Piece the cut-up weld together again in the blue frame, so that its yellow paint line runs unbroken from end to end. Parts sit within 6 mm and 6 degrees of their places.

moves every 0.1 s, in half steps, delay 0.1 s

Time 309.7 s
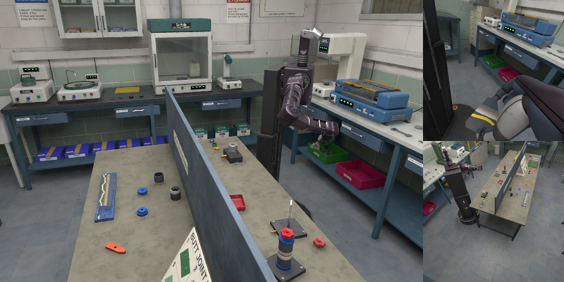C523 R658675644466588533569500572032t513509605i513570605m505538553r491536547l482535542e597619598

R601496559500536500500
R602496560500538500500
R602496560500538500500
R600498561501538498500
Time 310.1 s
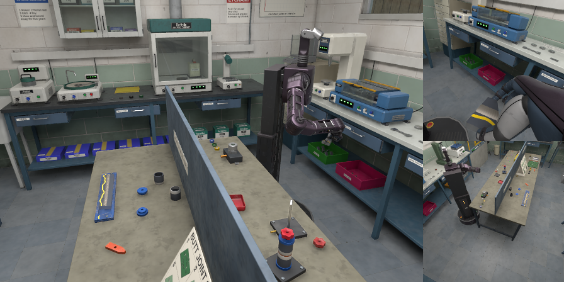C523 R679675656475588541585500552032t512509605i513570605m505538553r491536547l482535542e609633602

R600498561501538498500
R600500561500538500500
R592500554498534499500
R579502548498530499500
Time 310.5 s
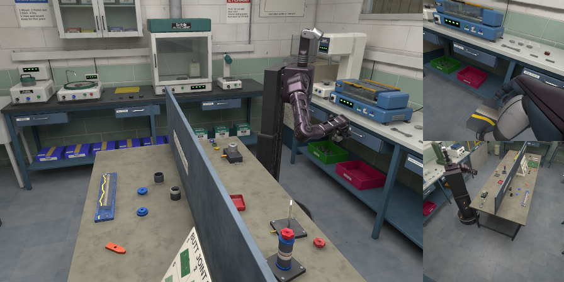C523 R699675668486587546595500530032t512509605i513570605m505538553r491536547l482535542e624645610

R559504538498524499500
R541506526500516500500
R521502516500508500500
hold
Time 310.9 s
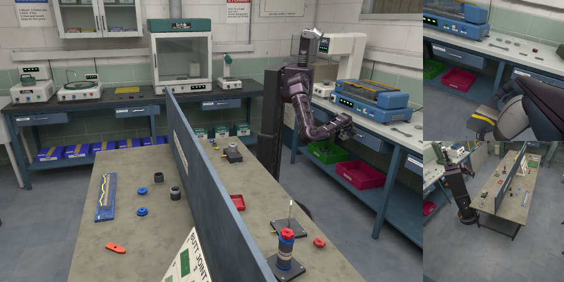C523 R709676673492588548598500518032t512509605i513570605m505538553r491536547l482535542e631650617

hold
hold
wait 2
R499500502
hold
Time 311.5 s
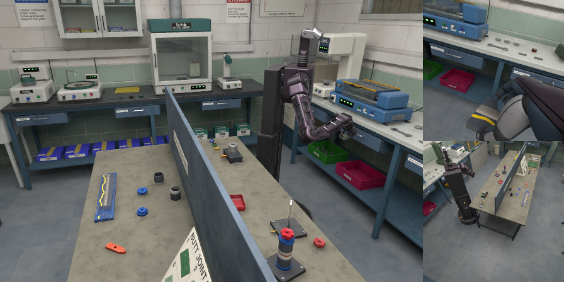C523 R709676674492588547598500518032t512509605i513570605m505538553r491536547l482535542e631651617

R499500502
hold
hold
B498502500
Rt503521497 B492506500
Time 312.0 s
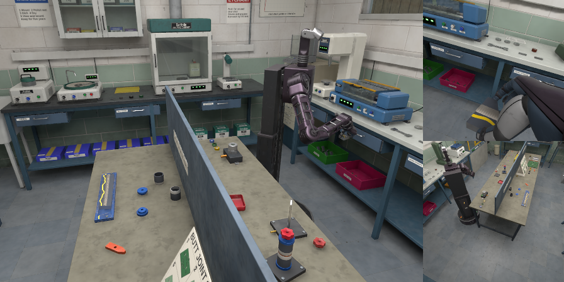C523 R708676674492588548598500518032t512509605i513570605m505538553r491536547l482535542e631651617

B484512501
B475519501
B467525501
B460530501
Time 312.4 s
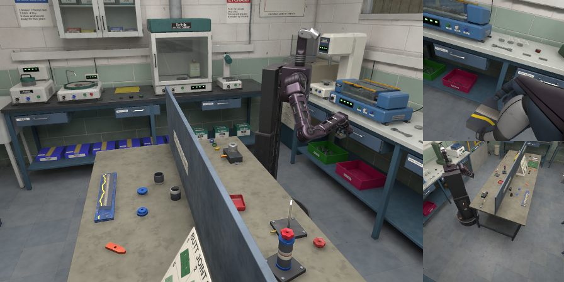C523 R704676685492588548598500518032t513509605i513570605m505538553r491536547l482535542e627651629

B455534502
B451537502
B447540502
B446541502
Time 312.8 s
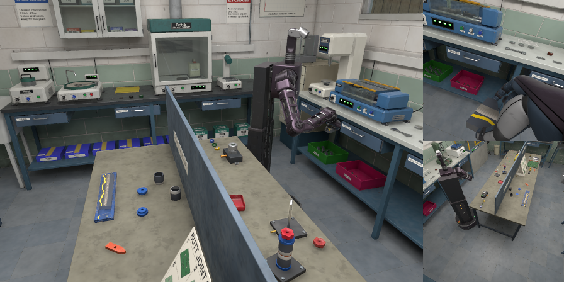C523 R693676709491588548598500519032t513509605i513570605m505538553r491536547l482535542e616651652

B447540502
B448539501
B450538501
B453536502
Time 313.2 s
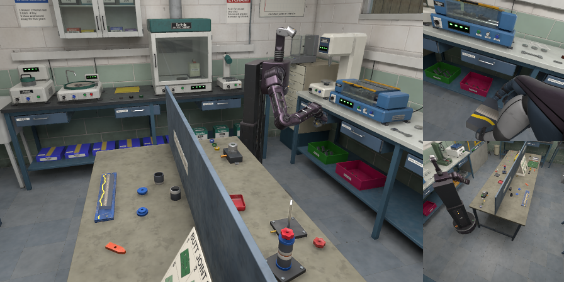C523 R682676736491588547598500519032t513509605i513570605m505538553r491536547l482535542e605651678

B459531502
B466525501
B473520501
B481514501
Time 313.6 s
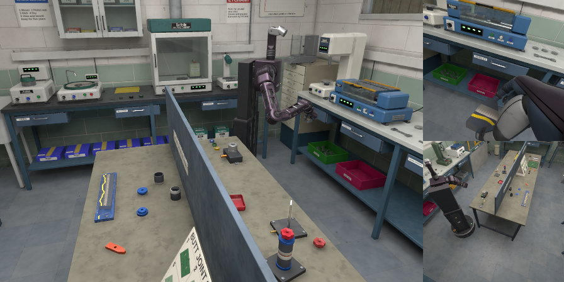C523 R674676754491588547598500519032t513509605i513570605m505538553r491536547l482535542e598651696

B489508500
B495503500
B490501500
B479502500
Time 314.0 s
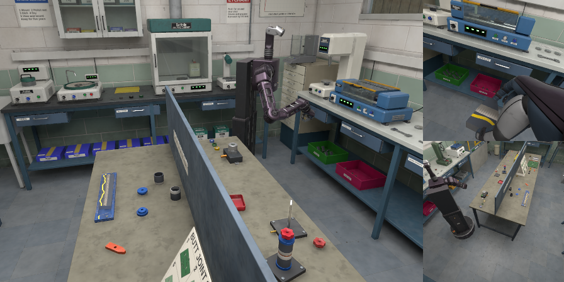C523 R672676757491588547598500520032t513509605i513570605m505538553r491536547l482535542e595651700

B466503500
B455505500
B447506499
B441506499
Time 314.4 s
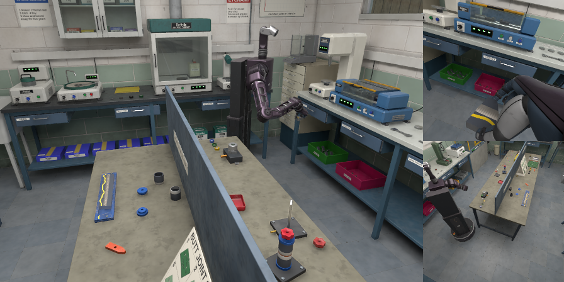C523 R656676768491588547598500520032t513509605i513570605m505538553r491536547l482535542e580651710

B437506499
B435507500
B438507500
B440506500
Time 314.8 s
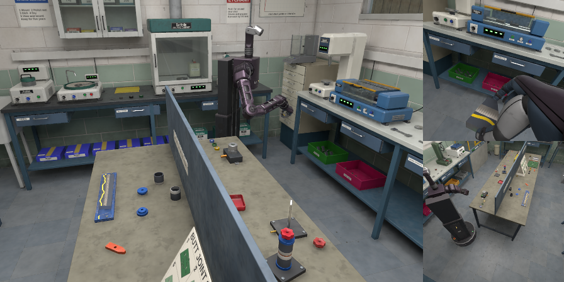C523 R634676783491588547598500519032t513509605i513570605m505538553r491536547l482535542e558651725

B446505499
B454504499
B464504500
B475503500
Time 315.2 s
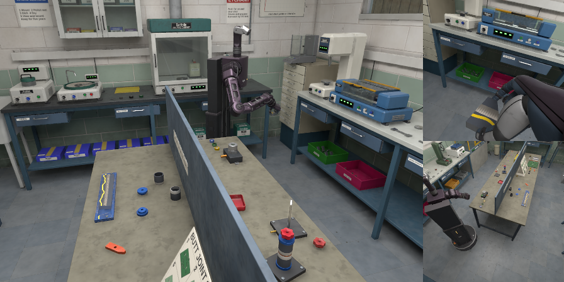C523 R616676795491588547598499519032t513509605i513570605m505538553r491536547l482535542e540651737

B487501500
B493499500
B487496500
B473493501
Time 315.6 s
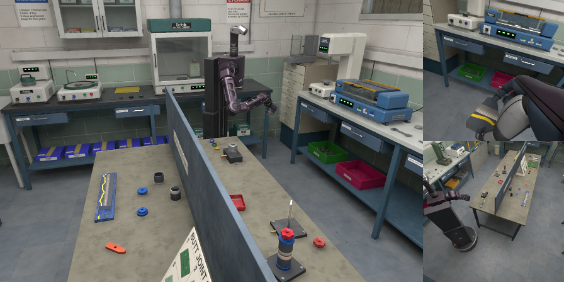C523 R613677796491588547598500519032t513509605i513570605m505538553r491536547l482535542e535651739

B459489501
B449487501
B443485501
B440484501
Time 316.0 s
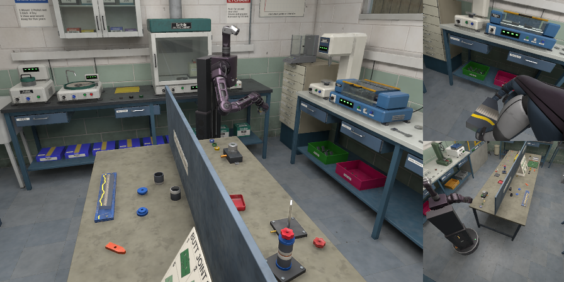C523 R591676802491588547598500520032t513509605i513570605m505538553r491536547l482535542e515651744

B442485501
B447486501
B456488501
B466491501
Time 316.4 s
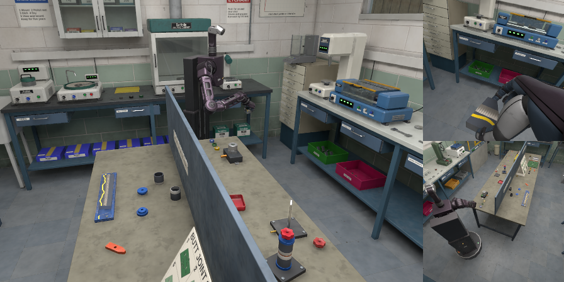C523 R568676808491588547598499520032t513509605i513570605m505538553r491536547l482535542e493651750

B480495500
B492498500
B496497500
B492493501
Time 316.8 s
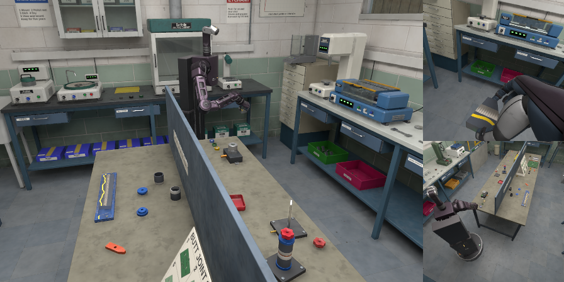C523 R563676809491588547598500520032t513509605i513570605m505538553r491536547l482535542e487651751

B485487501
B478482501
B471477501
B466473501
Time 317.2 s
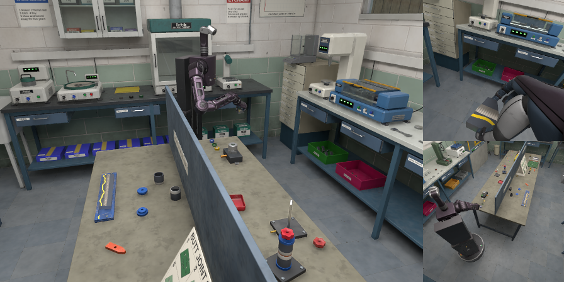C523 R552676807491588547598500520032t513509605i513570605m505538553r491536547l482535542e476651749

B462469501
B458466501
B454463502
B451461502
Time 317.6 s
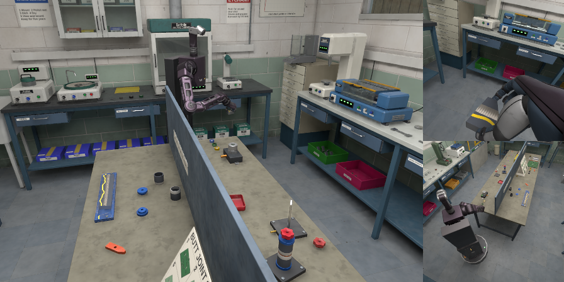C523 R530676803490588547598500521032t513509605i513570605m505538553r491536547l482535542e454651744

Rt501521496 B448458502
B446456502
B444454502
B445455502
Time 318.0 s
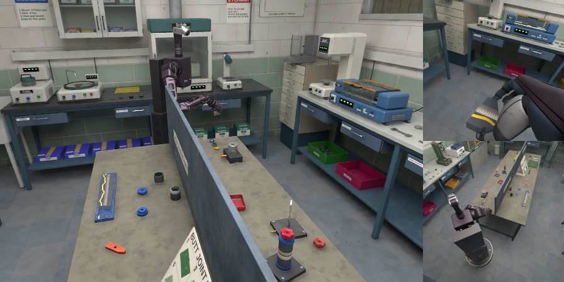C523 R501676798490588547598500521032t512509604i513570605m505538553r491536547l482535542e425651739

B444454502
B445455502
B446457502
B447458502
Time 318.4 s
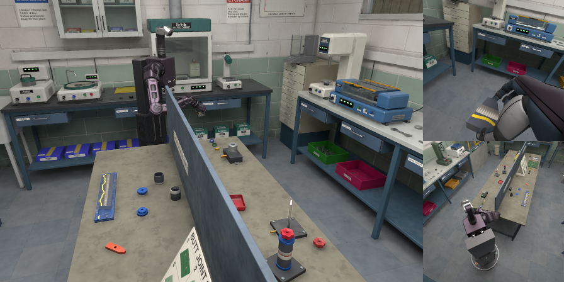C523 R471676792490588547598500522032t512509604i513570605m505538553r491536547l482535542e396651732

B451460502
B454462502
B457465501
B462470501
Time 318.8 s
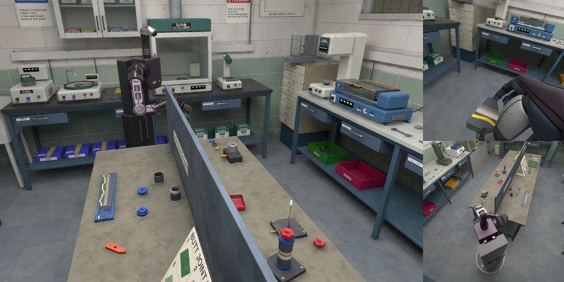C523 R445676787490588547597499522032t512509604i513570605m505538553r491536547l482535542e371651727

B467473501
B472477501
B477482501
B484487501
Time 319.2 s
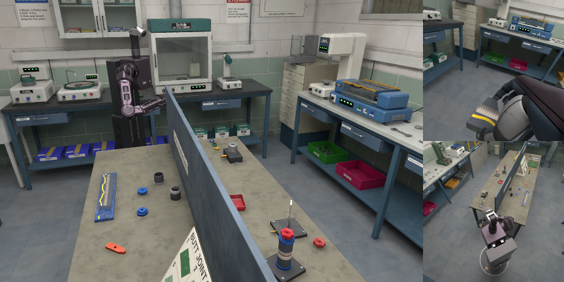C523 R429676784490588547597499523032t512509604i513570605m505538553r491536547l482535542e355651724

B490491501
hold
Rt503521497 B498497500
B497493501
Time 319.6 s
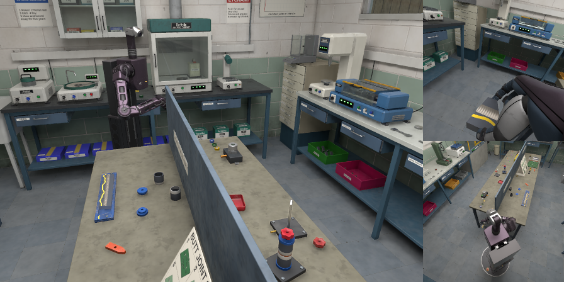C523 R426676783489588547597500523032t512509604i513570605m505538553r491536547l482535542e352651723

B495486502
B493480503
B490474503
B488469504
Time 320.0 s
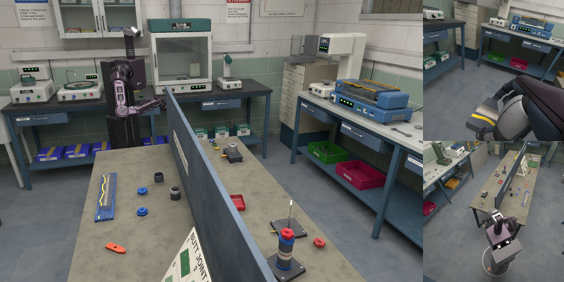C523 R420676778489588547597500523032t512509604i513570605m505538553r491536547l482535542e346651717

B487464505
B485459506
B483454507
B482450507
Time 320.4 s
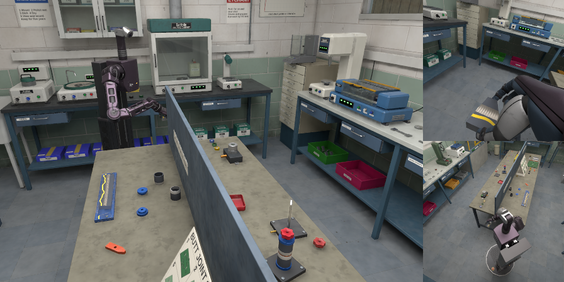C523 R408676767488588547597500525032t512509604i513570605m505538553r491536547l482535542e334651704

B481446508
B480443508
B479440509
B478438509
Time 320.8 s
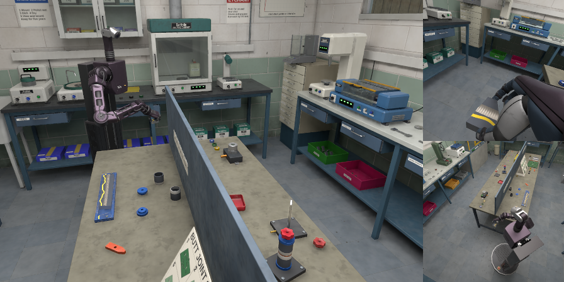C523 R390676750487588546596500527032t512509604i513570605m505538553r491536547l482535542e319651686

B477437509
B476435509
B476435509
B477435509
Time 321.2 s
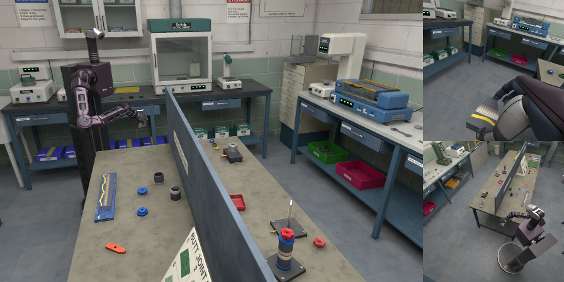C523 R370676731486588546595500530032t512509604i513570605m505538553r491536547l482535542e301651665

B477435509
B477437509
B478439509
B479440509
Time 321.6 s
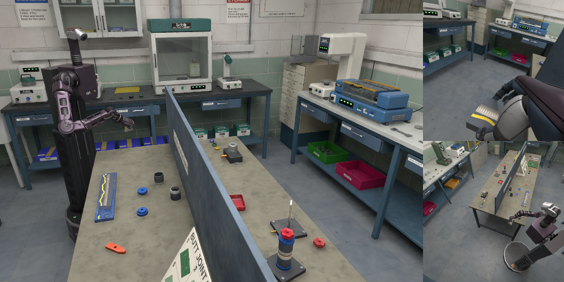C523 R352676711485588546595500533032t512509604i513570605m505538553r491536547l482535542e284651644

B480443508
B480446508
B482450507
B484454507
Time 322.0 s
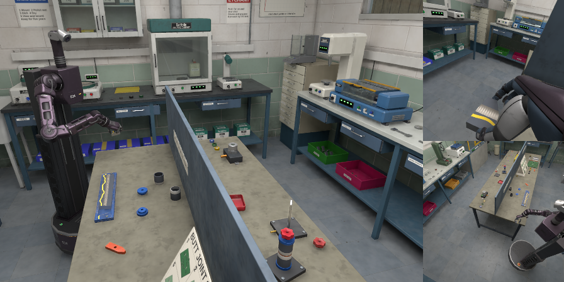C523 R336676694484588545594500535032t512509604i513570605m505538553r491536547l482535542e270651625

B485459506
B487464505
B489469504
B491475504
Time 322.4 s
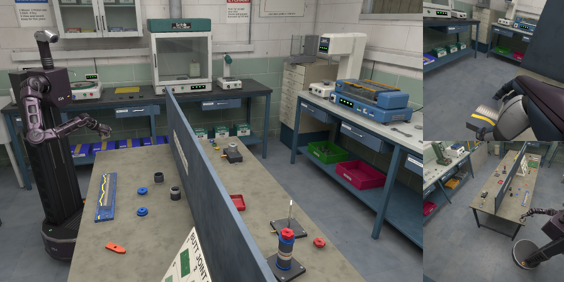C523 R326676683483588545593500536032t512509604i513570605m505538553r491536547l482535542e261651612

B492480503
B494486502
B497492501
hold
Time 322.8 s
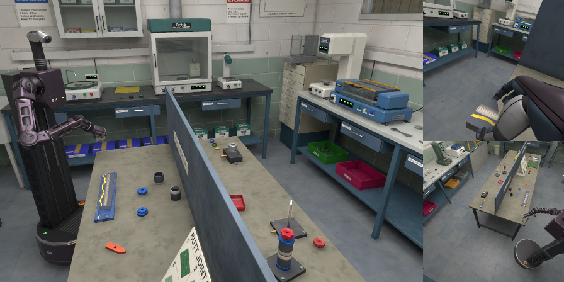C523 R321676678483588545593499537032t512509604i513570605m505538553r491536547l482535542e257651607

B503496500
B506491500
B509485501
B511480501
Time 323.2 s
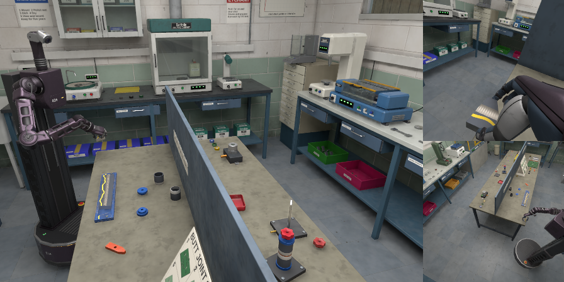C523 R323676675482588545593500537032t513509604i513570605m505538553r491536547l482535542e258651603

B514474501
B517469501
B520465501
B523461501
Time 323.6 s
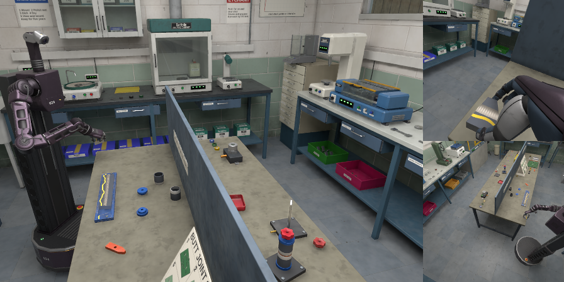C523 R325676660482588545593500537032t513509604i513570605m505538553r491536547l482535542e261651589

B525457502
B527453502
B529449502
B531446502
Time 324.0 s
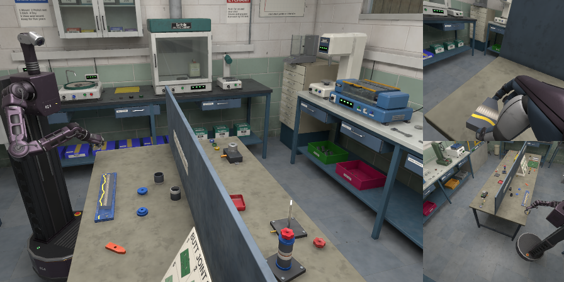C523 R331676638482588545593500538032t513509604i513570605m505538553r491536547l482535542e267651566

B533444502
B534441502
B535439503
B536437503
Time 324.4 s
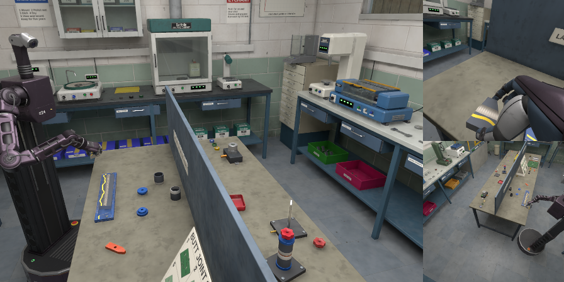C523 R337676610482588545592500539032t513509604i513570605m505538553r491536547l482535542e274651538

B537436503
B537436502
B537435502
B537435503
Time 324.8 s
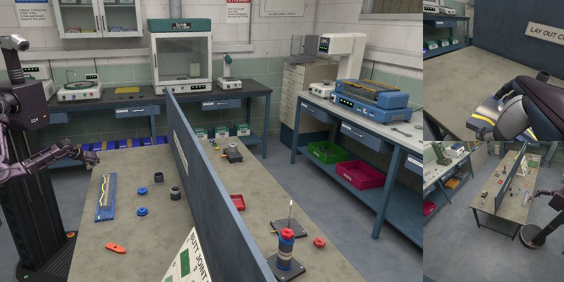C523 R345676579481588544592500539032t513509604i513570605m505538553r491536547l482535542e282651507

B536437503
B536438502
B534441502
B533443502
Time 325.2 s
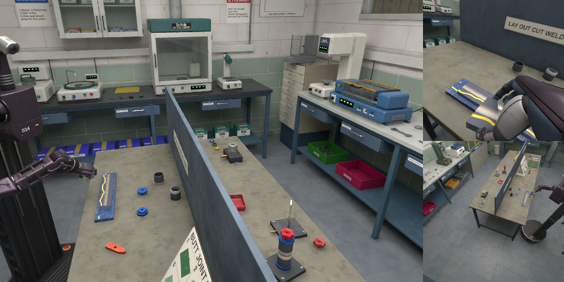C523 R352676550481588544592500540032t513509604i513570605m505538553r491536547l482535542e290651477

B532445502
B530448502
B528451502
B526455502
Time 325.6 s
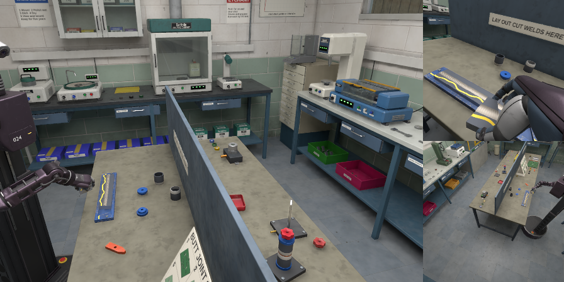C523 R359676525481588544591500540032t513509604i513570605m505538553r491536547l482535542e297651452

B524458502
B521463502
B519468501
B516473501
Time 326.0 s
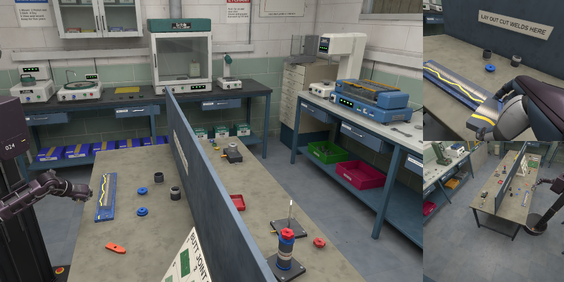C523 R363676507480588544591500541032t513509604i513570605m505538553r491536547l482535542e302651434

B513478501
B509483501
B506489500
B503494500
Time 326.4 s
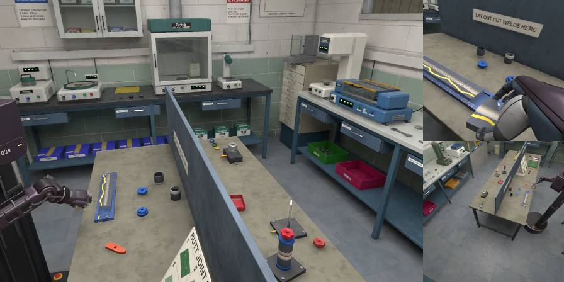C523 R365676499480588544591500541032t513509604i513570605m505538553r491536547l482535542e304651425

hold
hold
hold
hold
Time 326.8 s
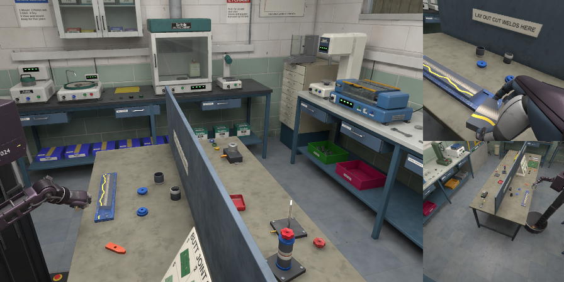C523 R365676499480588544591500541032t513509604i513570605m505538553r491536547l482535542e304651425

hold
R512496514499504502500
R526494532499508504500
R544502551500514507500
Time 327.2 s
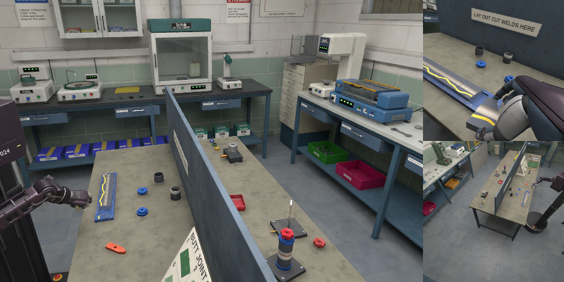C523 R368676501480587544592501539032t513509604i513570605m505538553r491536547l482535542e307652428

R554514561498516509500
R554534561498516509500
R547550553500516507500
R532556537
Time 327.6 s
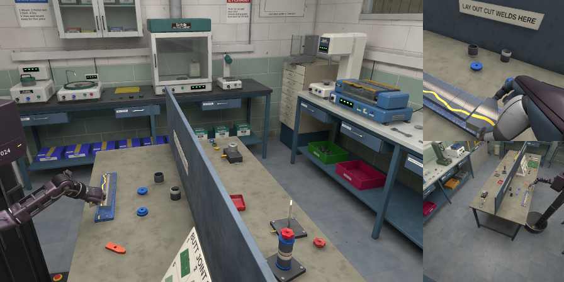C523 R378682512480586546596507529032t513509604i513570605m505538553r491536547l482535542e315656441

R514552521500506503500
R504540508
R500528503
R500516500
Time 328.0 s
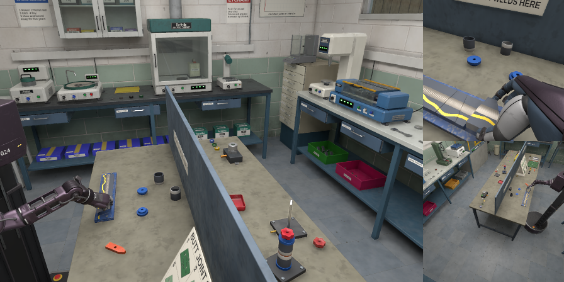C523 R380691515480586547596508526032t513509604i513570605m505538553r491536547l482535542e315658445

R500510500
R499502502
hold
hold
hold
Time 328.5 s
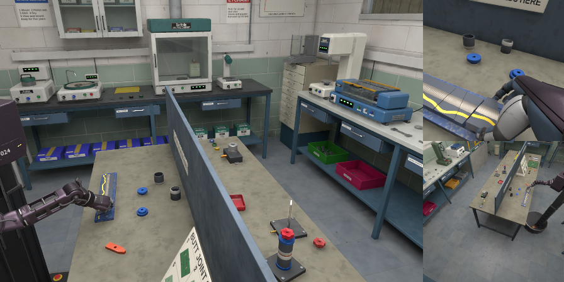C523 R380692515480586547596508526032t513509604i513570605m505538553r491536547l482535542e315658446

R499498504
R498500509
R497502510501500498500
R497502508
R498502503
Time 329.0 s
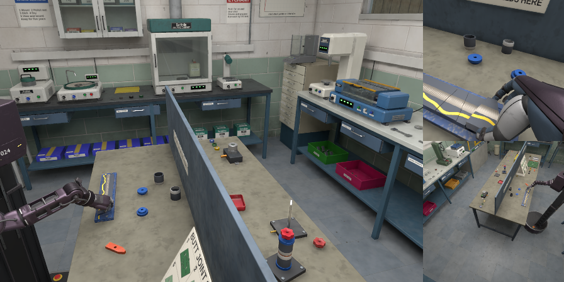C523 R380693516481586547596507526032t513509604i513570605m505538553r491536547l482535542e314659446

R499504502
R500506503
R500506503498500499500
R500502503500500497500
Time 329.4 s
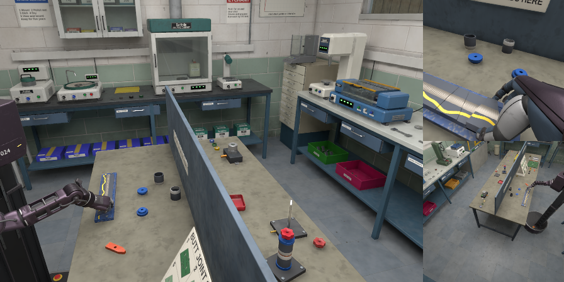C523 R380694517481586547596507526032t513509604i513570605m505538553r491536547l482535542e314659447

R499500502502500494500
R497502500503500490500
R497504500503500490500
R497504500502500491500
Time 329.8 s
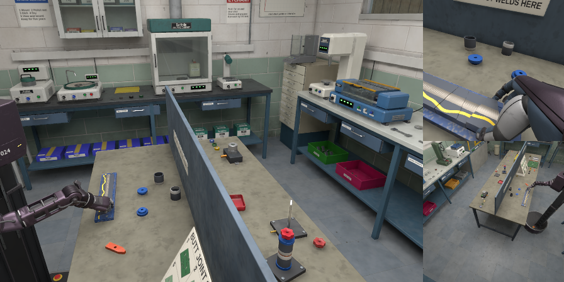C523 R380695517486586549597501526032t513509604i513570605m505538553r491536547l482535542e312660446

R497504500
R499502502
hold
R500500503
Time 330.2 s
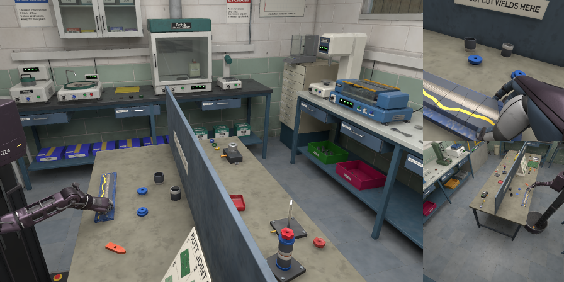C523 R380695516487586549597499526032t513509604i513570605m505538553r491536547l482535542e311660446

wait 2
R499502502t501517498i501484498
Rt500507500i500494500
Rt500499500i500501500
Rt500497500i500503500
Rt500495500i500505500
hold
